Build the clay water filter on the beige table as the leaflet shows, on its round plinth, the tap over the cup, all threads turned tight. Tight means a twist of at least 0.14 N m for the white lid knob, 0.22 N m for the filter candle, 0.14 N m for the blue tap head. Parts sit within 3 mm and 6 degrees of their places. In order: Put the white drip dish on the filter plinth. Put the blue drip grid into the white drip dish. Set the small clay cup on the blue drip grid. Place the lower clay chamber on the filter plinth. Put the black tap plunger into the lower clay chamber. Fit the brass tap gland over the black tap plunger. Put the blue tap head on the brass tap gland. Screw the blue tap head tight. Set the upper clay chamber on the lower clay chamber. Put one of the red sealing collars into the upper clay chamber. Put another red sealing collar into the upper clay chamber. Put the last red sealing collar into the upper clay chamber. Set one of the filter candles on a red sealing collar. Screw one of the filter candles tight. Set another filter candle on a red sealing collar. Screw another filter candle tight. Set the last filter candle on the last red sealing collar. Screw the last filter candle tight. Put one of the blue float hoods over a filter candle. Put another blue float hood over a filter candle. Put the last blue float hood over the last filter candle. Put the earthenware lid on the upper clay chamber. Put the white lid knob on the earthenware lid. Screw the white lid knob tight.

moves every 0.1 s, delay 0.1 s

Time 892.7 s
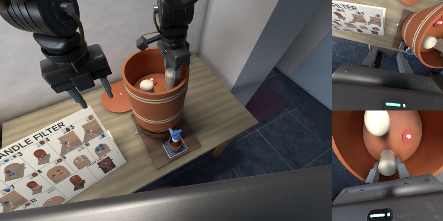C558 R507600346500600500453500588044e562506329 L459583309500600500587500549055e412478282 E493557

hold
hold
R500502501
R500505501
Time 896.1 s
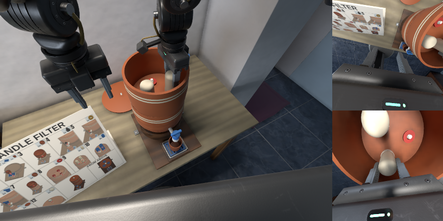C557 R506603346500600500461500592044e561509331 L459583309500600500587500549055e412478282 E493557

R500501500501562500500
R500501500501563500500
R500501500501563500500
R500501499501563500500e500502501
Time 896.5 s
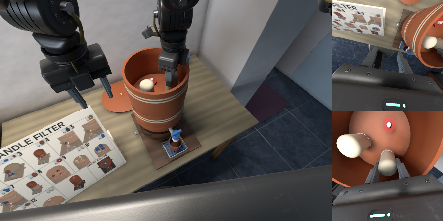C557 R506603346500600500542500591044e563512332 L459583309500600500587500549055e411477282 E493557

R500501499501563500500e499498499
R500501499501562500500
R500501499501561500500e499500500
R500501499501561500500e498499500
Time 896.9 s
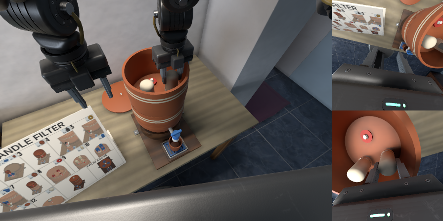C558 R506603346500600500596500527044e563514333 L459583309500600500587500549055e412477282 E493557

R500501500501562500500
R499501500501562500500e498500500
R499501500500563500500
R499501500500562500500e498498499
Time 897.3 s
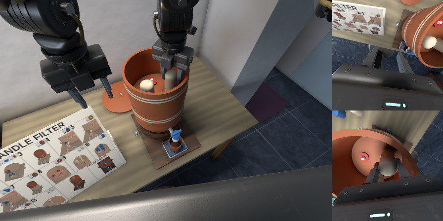C558 R506603346500600500585500447044e563514333 L459583309500600500587500549055e411478282 E493557

R499501500500562500500e499498499
R499501500501562500500
R499501500501562500500e500501500
R500501500501562500500e499498499
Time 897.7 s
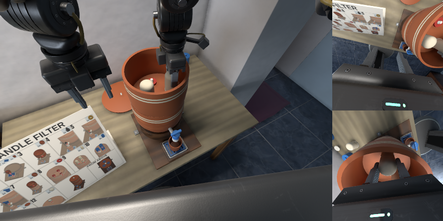C557 R506603346501600500516500401044e563514333 L459583309500600500587500549055e411477282 E493557

R500501500501562500500
R500501500501561500500e502506503
R500501500501558500500e500499500
R500501500501538500500
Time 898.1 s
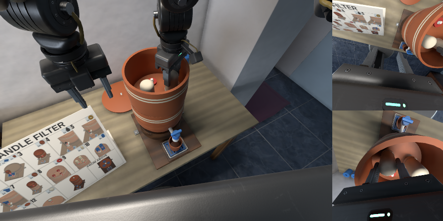C558 R506603346501600500436500423044e563515333 L459583309501600500587500549055e411477282 E493557

R500501500501517500500
hold
hold
R500501500501500500510
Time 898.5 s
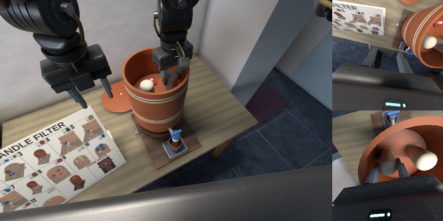C558 R506603345500600500414500449044e563514333 L459583309500600500587500549055e411478282 E493557

hold
hold
hold
R500500500501495500500
R500500500500475500500
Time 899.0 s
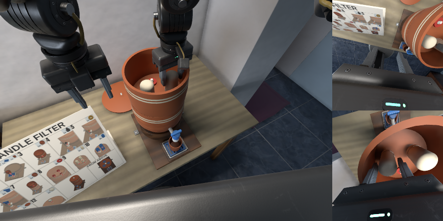C558 R506604345500600500414501450054e563514333 L459583309500600500587500549055e412478282 E493557

R500499500500453500500e496490495
R500499500500440500500
R500499500500437500500
R500500500500437499500e494488494
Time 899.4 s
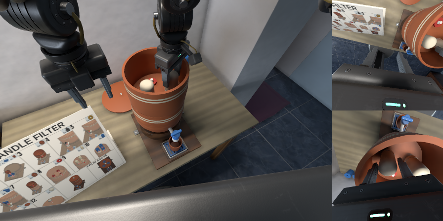C558 R506603346500600501451501413054e562511332 L459583309500600500587500549055e411477282 E493557

R499500500500437499500
R500500500500437500500
R500500500500437500500e496489494
R501500500500436500500
